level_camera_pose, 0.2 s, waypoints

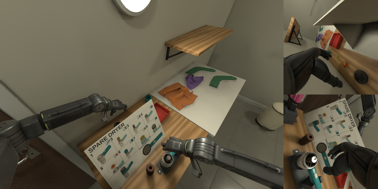R 143 592 221, 9 96 26, -94 0 34, 33, tips 12 17 104, 20 62 106, 5 62 105, -9 35 52, -18 33 47. L -144 567 436, -14 95 27, -89 0 -46, 76, tips 13 5 105, 20 -84 106, 5 -83 106, -8 -33 55, -18 -33 50. Base. Camera 760, 0 69 72, 100 0 0
R536648305509596526406500534033t500500500i500500500m500500500r500500500l500500500 L464642359486595527411500454076t500500500i500500500m500500500r500500500l500500500 B500500500

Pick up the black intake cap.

R538644311515595526413500549033r500500502l500500502 L460657361487595527410500456075r499500500
